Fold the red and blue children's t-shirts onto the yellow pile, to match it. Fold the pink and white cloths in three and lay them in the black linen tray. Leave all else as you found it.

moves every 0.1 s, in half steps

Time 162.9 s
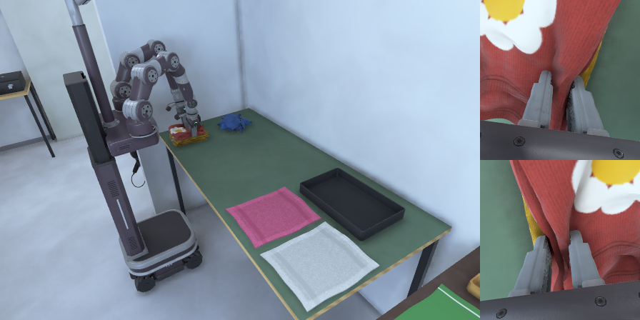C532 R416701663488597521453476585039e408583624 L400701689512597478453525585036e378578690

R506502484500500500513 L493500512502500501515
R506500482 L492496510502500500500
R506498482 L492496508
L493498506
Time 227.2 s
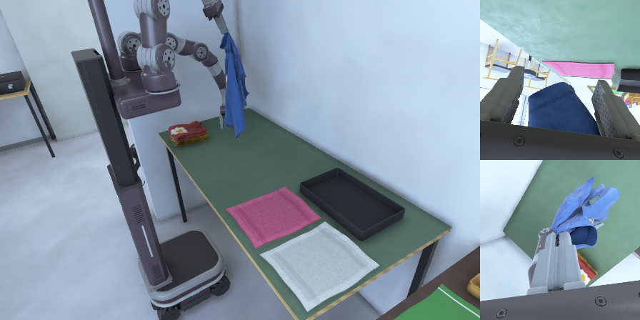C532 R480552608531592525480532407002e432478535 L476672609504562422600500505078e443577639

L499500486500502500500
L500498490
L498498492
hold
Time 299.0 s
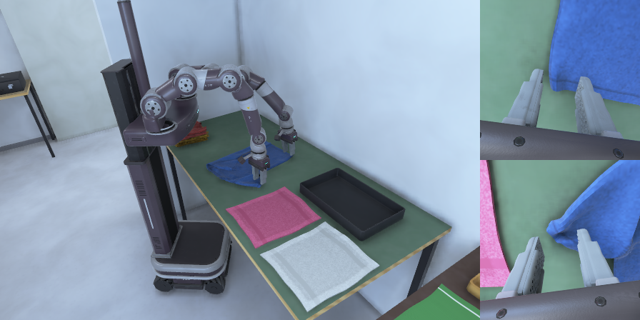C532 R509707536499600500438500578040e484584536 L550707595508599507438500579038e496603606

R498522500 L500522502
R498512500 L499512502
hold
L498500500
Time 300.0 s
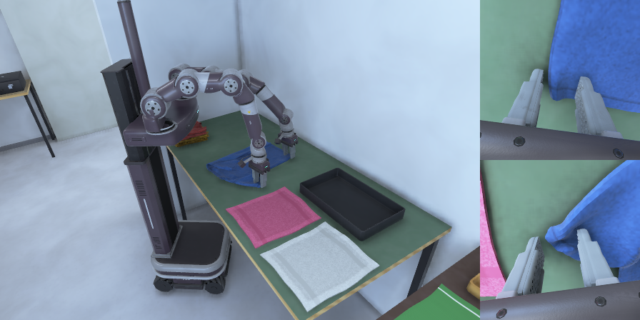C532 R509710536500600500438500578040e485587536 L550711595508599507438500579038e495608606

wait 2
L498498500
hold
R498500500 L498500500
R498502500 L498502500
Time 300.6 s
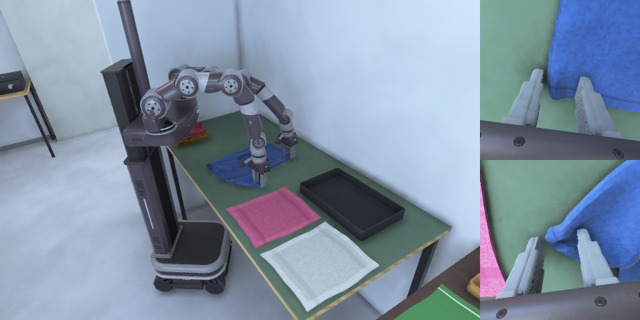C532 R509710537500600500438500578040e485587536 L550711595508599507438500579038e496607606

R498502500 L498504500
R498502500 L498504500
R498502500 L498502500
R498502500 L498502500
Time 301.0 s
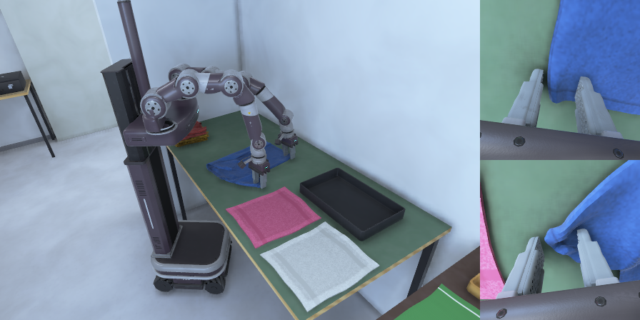C532 R509711537500600500438500578040e485588536 L551712595508599507438500579038e495609607

R500502500 L496504501
R500504500 L496504501
R498504500 L498504500
L498504500
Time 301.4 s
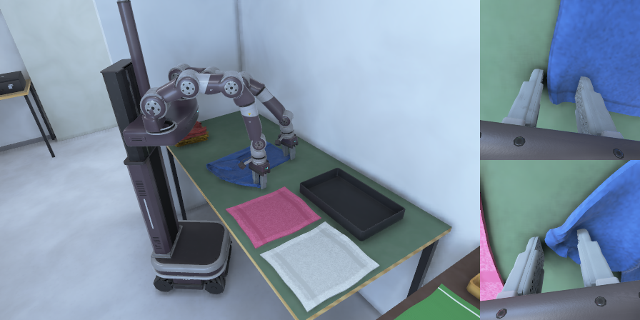C532 R509712537500600500438500578040e485589536 L551713595508599507438500579038e495610607

R498504500
hold
hold
hold
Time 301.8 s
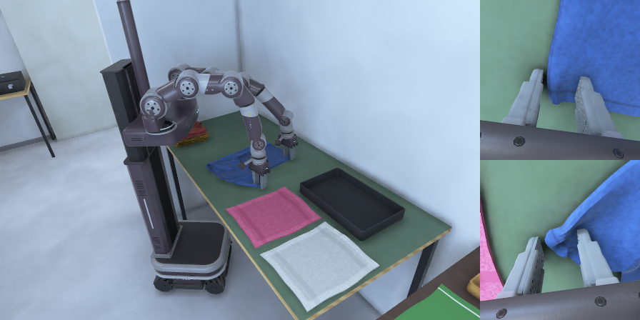C532 R509712537500600500438500578040e485590536 L551713595508599507438500579038e495611607

R493502506500502498460 L491504506500500500461
R487502514 L487504514
R484502517500500500500 L485504516
R489502515 L487504514
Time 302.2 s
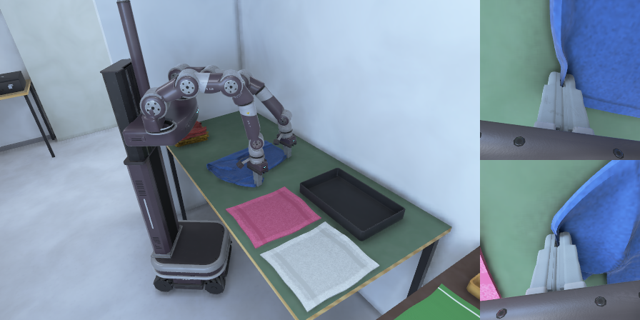C532 R507712539500600500438500578003e485589538 L549713598508599507438500579003e496608607

R492502508 L488504511
hold
hold
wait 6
R495496503 L497502503
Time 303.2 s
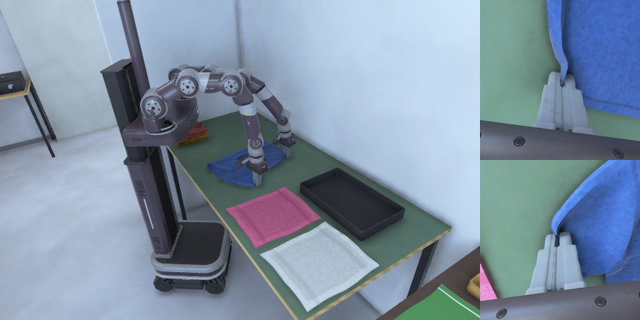C532 R507712540500600500438500578003e485589538 L548713598508599507438500579003e496606608

R495490503 L497500503
R495476505 L495494503
R494462508 L495490505
R488456511 L495484505
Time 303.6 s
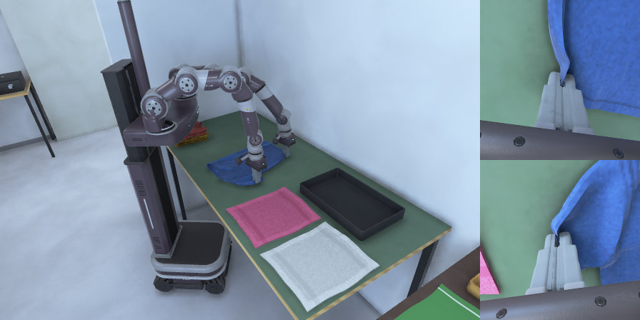C532 R506708541500600500438500578003e484584539 L548712599508599507438500579003e496605608

R487454514 L493482506
R485456516 L492484508
R486460518 L494484508
R483462521 L492486508
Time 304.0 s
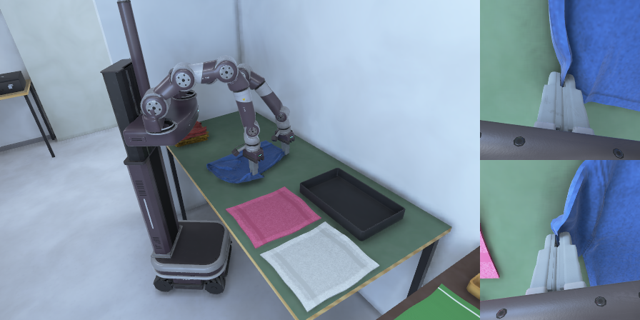C532 R503698544500600500438500578003e480575542 L547709600508599507438500579003e496600609

R480462526 L492486510
R474466529 L488488511
R471470532 L488488511
R470474536 L489490513
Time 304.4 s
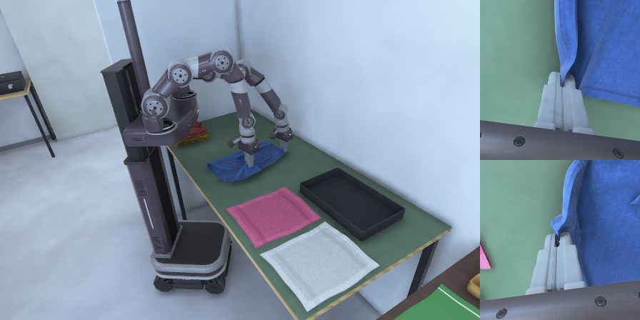C532 R498691550500600500438500579003e476567547 L545707602508599507438500579003e496596610

R470478536 L487492514
R470484536 L487494514
R470490536 L489494513
R470494536 L487496516
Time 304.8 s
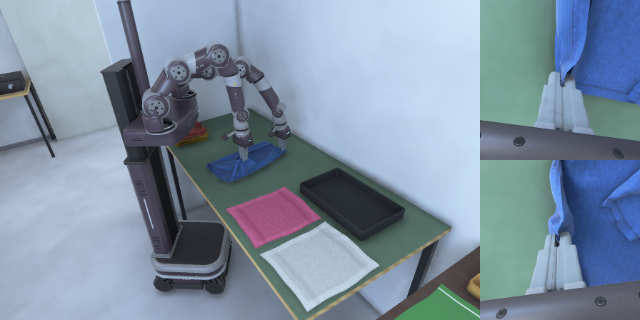C532 R492687559500600500438500579003e472563553 L543705606508599507438500579003e496593611

R469494539 L487496516
R467494539 L487496514
R467496539 L487496514
R469498539 L487496514
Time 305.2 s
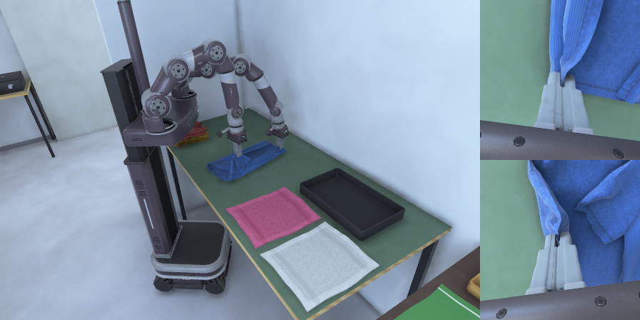C532 R485687567500600500438500579003e469562560 L540705609508599507438500578003e496591613

R468500537 L487498514
R468508537 L487502514
R469514539500500500500 L489504513
R470520536 L489504513
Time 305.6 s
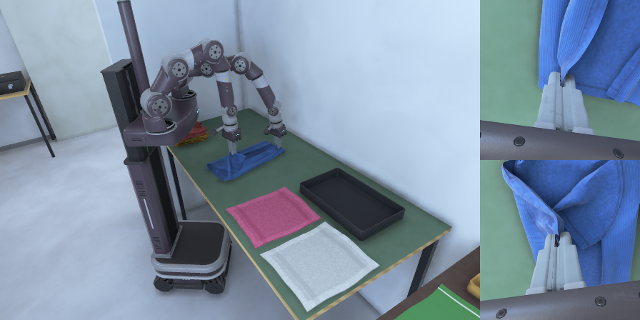C532 R478688576500600500438500579003e465563568 L538706612508599507438500578003e496589615

R471524534 L489504513
R474528529 L490506511
R477530524 L490508509
R483534521 L491510506
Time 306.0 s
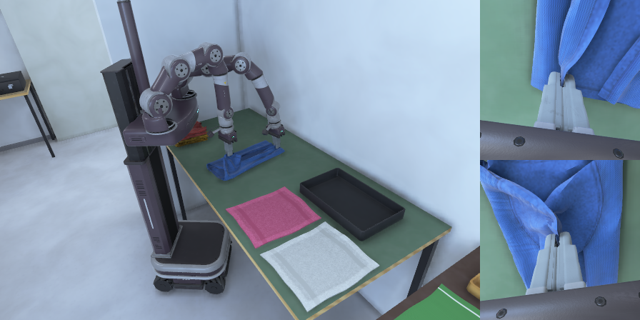C532 R473695583500600500438500579003e464569576 L536707614508599507438500578003e496590616

R484538517 L493510506
R487538514 L495510505
R490534509 L495508503
R495524505 L496506501500500498500
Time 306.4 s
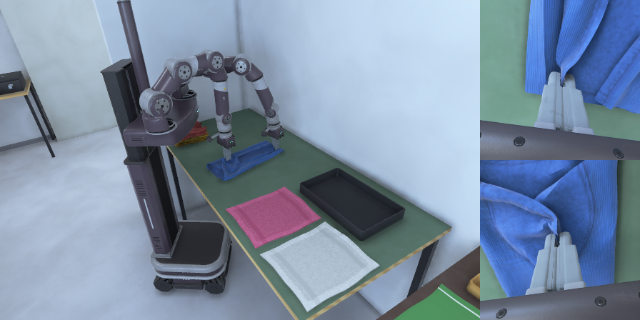C532 R470703586500600500438500579003e464577580 L535710616508599507438500578003e497592617

R497514503
R498506499 L498500499
R498502499
hold
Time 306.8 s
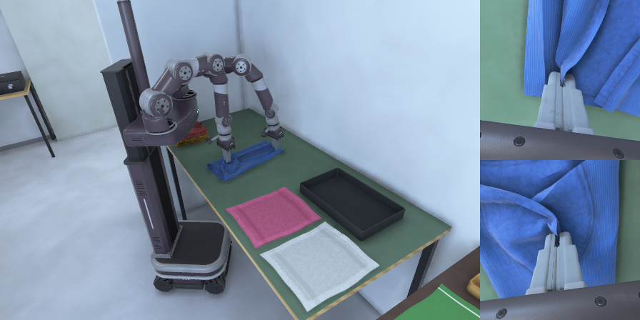C532 R470706586500600500438500578003e464579581 L535710616509599506438500578003e497592617

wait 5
L500498498
hold
hold
hold
R498500500
R495502503
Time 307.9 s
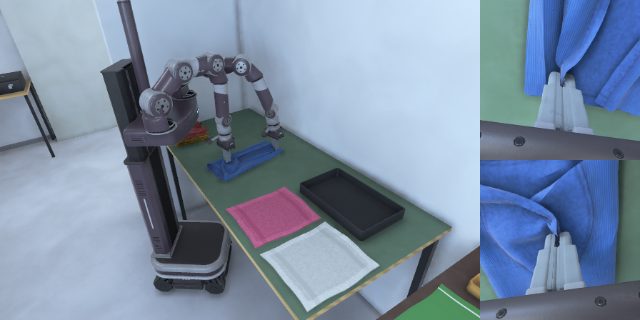C532 R470706587500600500438500579003e464579581 L535710616509599506438500578003e497592617

R491504506
R490504509
R492502508
R495502505
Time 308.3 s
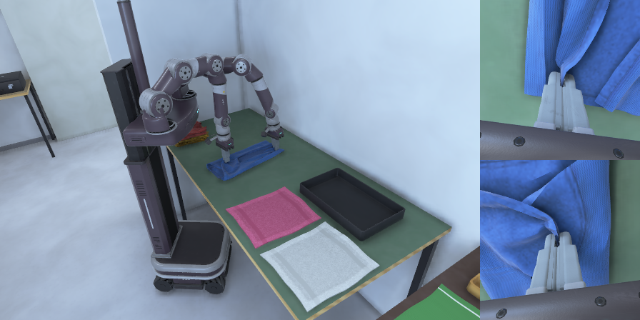C532 R468707589500600500438500579003e463580583 L535710616509599506438500578003e497592617

hold
hold
hold
R498498499
hold
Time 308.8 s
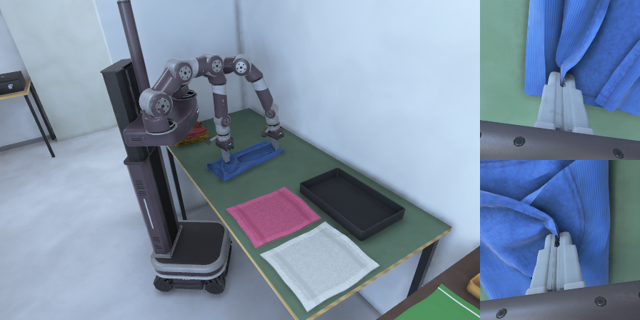C532 R468707589500600500438500578003e462581583 L535710616509599506438500578003e497592617

hold
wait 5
R498498500500500500527 L498498499500500500527
L496498501
R496498501 L495498503
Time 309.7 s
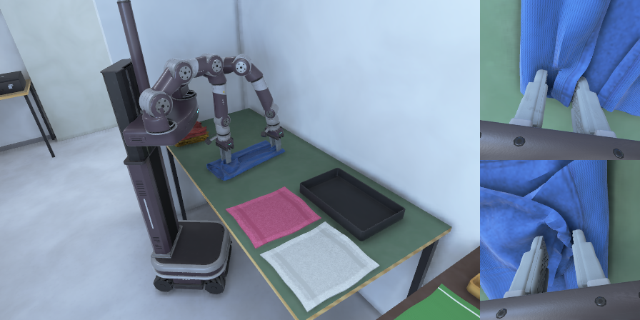C532 R468707589500600500438500578030e462581583 L535710616508599506438500578030e497592617

R493498506 L493498506
R490498509 L490498509
R488498511 L488496511
R488498511 L488496511
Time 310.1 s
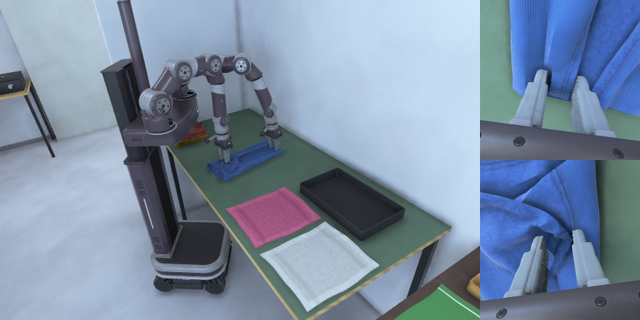C532 R466707591500600500438500578030e461580585 L533710618509599506438500578030e497591618

R489496513 L487496514
R489496513 L487496514
R488496511 L486496512
R488496511 L486496512
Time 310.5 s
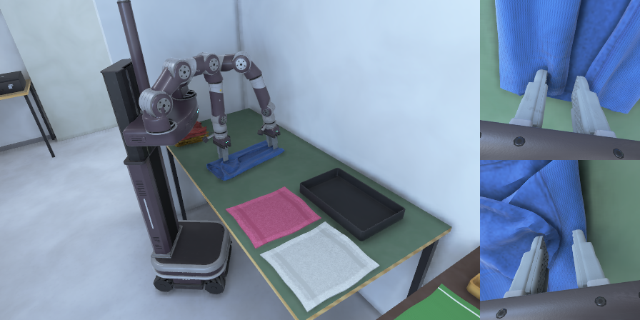C532 R464706594500600500438500578030e458580587 L531710621509599506438500579030e496589620

R488496511 L488494511
R490496509 L490494511
R493496504 L491496506
R496498501 L495498503
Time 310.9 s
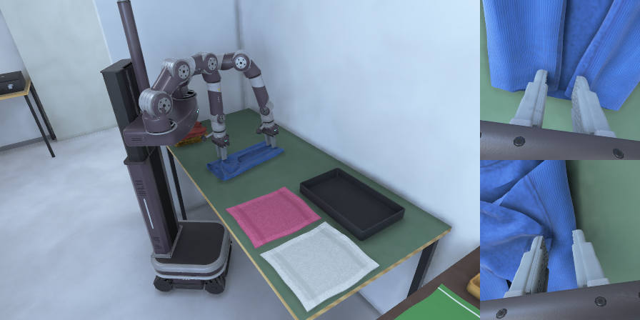C532 R462706596500600500438500579030e456580589 L529709623509599506438500578030e496588622

R498498500 L496498501
hold
hold
R498492499 L498492499
R498484499 L498482500
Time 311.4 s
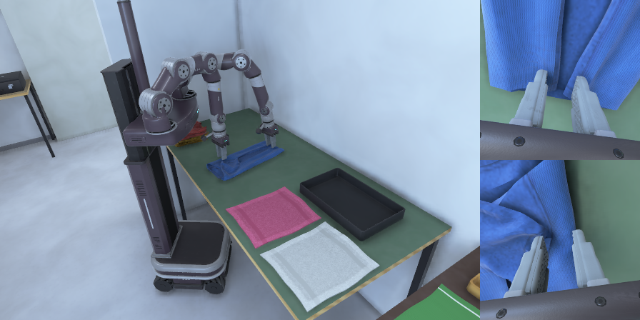C532 R462705596500600500438500578030e456579589 L529709624508599506438500578030e496587622

R498470499 L496468501
R500458498 L495456503
R502450493 L490448502
R505448488 L486444503
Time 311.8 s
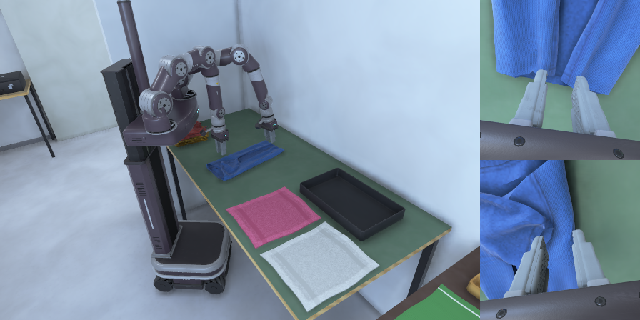C532 R463697596500600500438500579030e454571586 L528700624509599506438500578030e494579623

R514448480e490458461 L484442502e492472502
R520452472 L479444499e480448501
R524458465 L476448496
R524466465 L479456497
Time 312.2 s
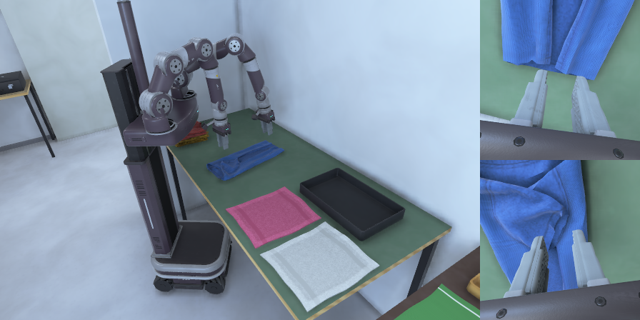C532 R467687590500600500438500578030e454562578 L524688625509599506438501579030e490568623

R518478473 L483472498
R511486485 L489482499
R504494493 L493492498
hold
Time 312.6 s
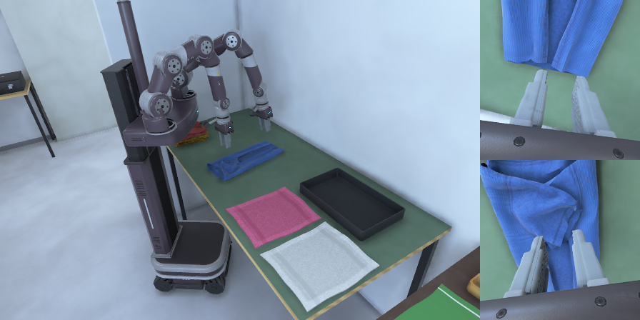C532 R470683586500600500438500578030e455559574 L522684624509599506438500578030e487564623

hold
hold
R500496498500498500520 L497496497500504500520
R501496496 L494496491500510500500
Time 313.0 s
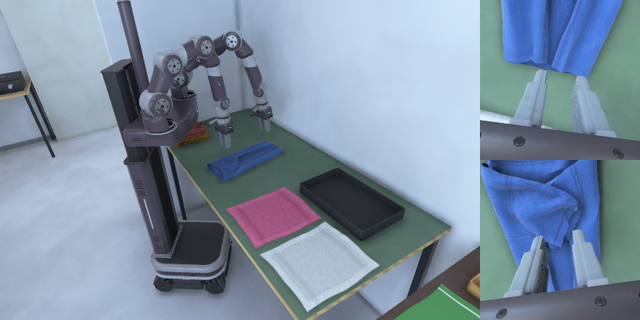C532 R470683586500600500437500578041e455559574 L522684624508599506439500579044e487564623

R502496491500494498500 L490494484500518500500
R503494489501492498500 L484494477500526500500
R503492487501490498500 L479492472500532502500
R504492484500488498500 L478492470500536502500
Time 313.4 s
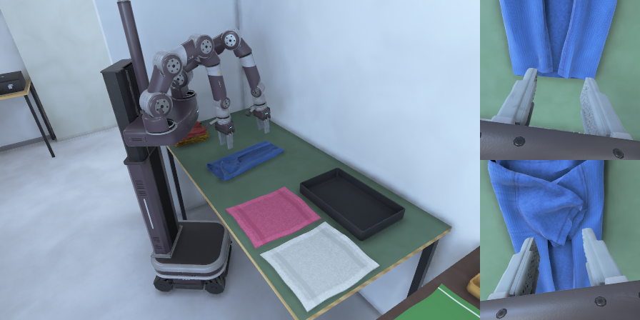C532 R471682584501600500433500575050e456558572 L519683620509599505454500589050e486562621

R506492482500486498500 L478492470500538502500
R506492484501486498500 L477492473500538500500
R504492484501488498500 L475494473500538500500
R504492483501488498500 L475494473500538502500
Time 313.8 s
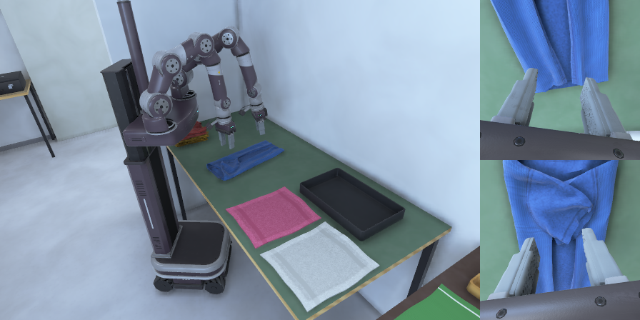C532 R473681581502600501426501567050e456556569 L514682614509600502482500598050e484559617

R504494484501488498500 L475492475500538502500
R504494484500488498500 L475492475502538500500
R504492483500486498500 L475494475502538500500
R502492483500486498500 L473494476502538500500
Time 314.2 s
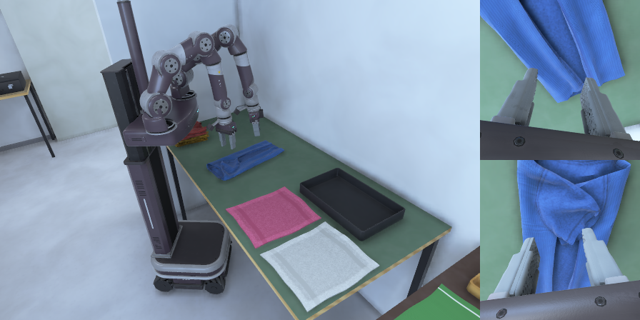C532 R474680577504600502420502560050e457555566 L509681609509600500512499599050e482557614

R502494485500488498500 L474494478500538500500
R502494483500488498500 L474494478500538500500
R504494483501486498500 L472496480502538500500
R504496484501488498500 L470496481502538500500
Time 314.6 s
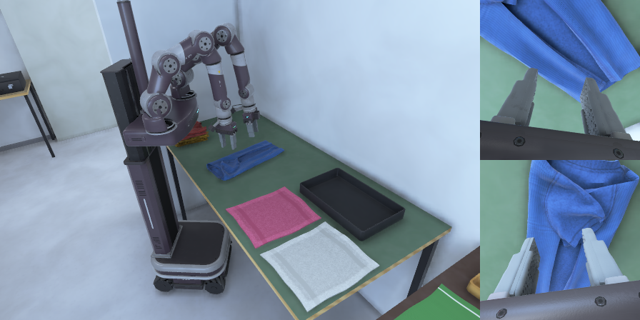C532 R475679574505600502414503551050e457554563 L504679604510600498540498592050e479555611

R502496485500488498500 L470496481502536500500
R502496483500486498500 L471494483502536500500
R502496483500486498500 L471496485502538500500
R502496485500488498500 L469498485502538500500
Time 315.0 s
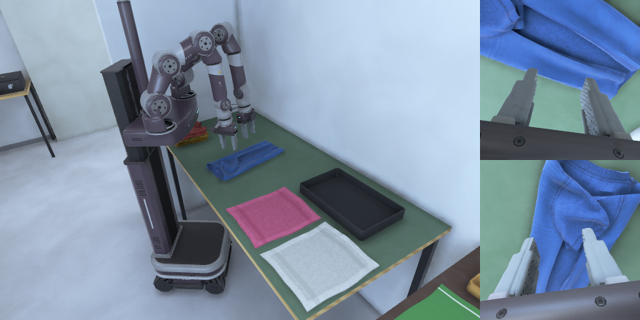C532 R476678570506600503410504542050e458553561 L499679601509600497564496577050e477553608

R502496485499488496500 L471498485501538498500
R500496484499488496500 L469498485501538498500
R500496484500488498500 L469498485503538497500
R500498484500486498500 L470498487503538497500
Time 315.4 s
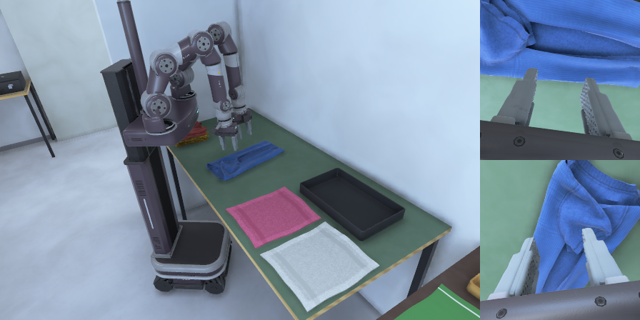C532 R477678567508600503406506534050e458553558 L493678597509599495584495554050e473553606

R500498484499486496500 L472498488503538497500
R502498485499488496500 L472498488503538497500
R500498484500488498500 L471498491503536497500
R500498484498488499500 L471498491503536497500
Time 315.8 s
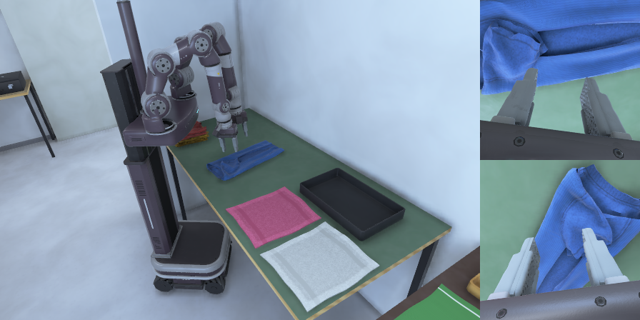C532 R477678563509599504403508524050e457553555 L487678595510599495596492528050e466553605

R500498485497488497500 L471498493503538497500
R499498486499488496500 L472498495503538497500
R499498486500488498500 L474498496501534498500
R499498488500490498500 L478500495502528500500
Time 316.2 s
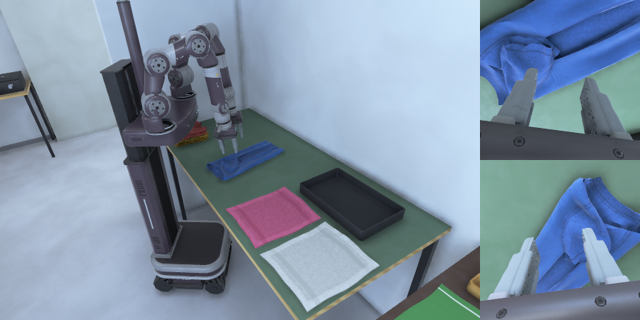C532 R477678560511599504402510515050e455553552 L482677593511599494599489500050e460553606

R500500492500494498500 L485500498502520500500
R499500494500496498500 L489498499502512500500
L492498500
hold
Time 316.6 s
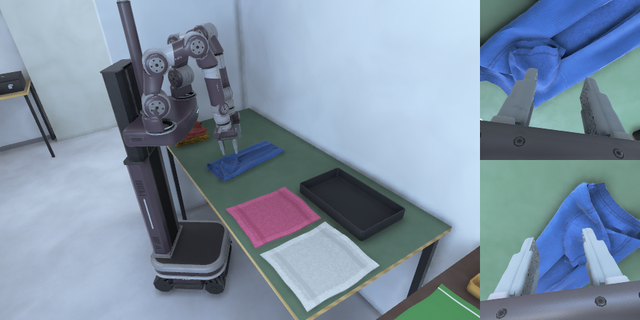C532 R477678558512599504401511511050e454554550 L480678593510599494599489490050e458553606

R498498500
hold
hold
hold
B499498503
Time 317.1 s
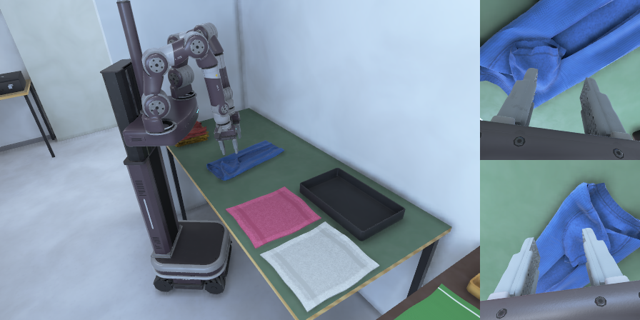C532 R477678558512599504401511511050e454554550 L480678593510599494599489490050e458553605

B498494511
B496487522
B494479534
R497498495500500500500 B492473544
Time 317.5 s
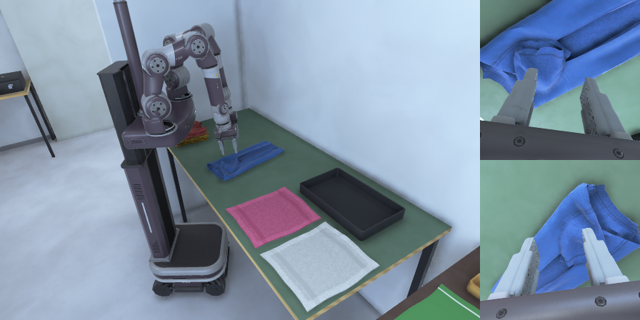C532 R476678559511599504401511503050e453554549 L476678593511599495599489498050e455553604

B491467554
B490463562
B489459568
R500500500 B489456573
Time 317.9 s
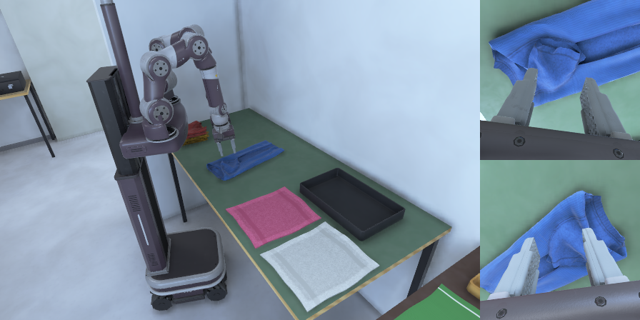C532 R474678557510599506402511484050e454553544 L467678591512599497598489517050e445553598

B489454576
B488453577
B488454575
B489456573
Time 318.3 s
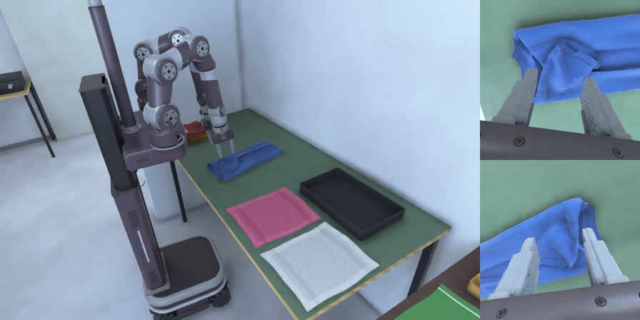C532 R472678555509599509408511462050e455554538 L457677586512599500591489539050e434553589

B490459568
B490463562
B491468554
B493473544
